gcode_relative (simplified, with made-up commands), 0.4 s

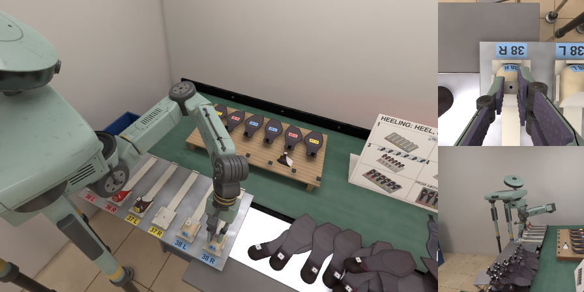R 368 -325 101, -28 -9 -96, -30 95 0, 15. Base. Camera 133 -520 783, 54 46 -70, 68 -74 3

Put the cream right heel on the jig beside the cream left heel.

G91 G1 X0.0 Y0.0 Z0.0 A0.0 B0.0 C0.0 S29.2
